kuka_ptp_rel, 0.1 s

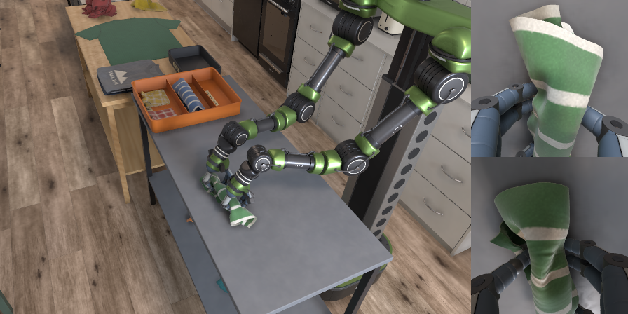R joints -15 34 65 -5 -59 -165, 721 -50 18, 0 9 -100, -100 -4 0, 38, tips 0 -29 145, 12 26 146, -12 27 147. L joints -14 31 72 -10 -64 -158, 703 72 19, 0 -9 -100, 100 9 -1, 25, tips 0 20 143, 12 -21 145, -12 -22 146. Torso joints 608. Base. Camera 1156 907 1083, -35 -67 -65, -90 42 5

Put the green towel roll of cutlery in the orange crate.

R: PTP_REL {A1 -0.02, A2 -0.11, A3 0.22, A4 -0.01, A5 -0.10, A6 0.01}
R: GRIP(26.2)
R: SET_thumb({thumb_x 0.0, thumb_y 3.9, thumb_z -0.9})
R: SET_index({index_x 0.0, index_y -3.4, index_z -0.5})
R: SET_middle({middle_x 0.0, middle_y -2.3, middle_z -0.7})
L: GRIP(10.6)
L: SET_thumb({thumb_x 0.0, thumb_y 4.4, thumb_z 2.0})
L: SET_index({index_x 0.0, index_y -3.3, index_z 1.3})
L: SET_middle({middle_x 0.0, middle_y -3.9, middle_z 1.7})
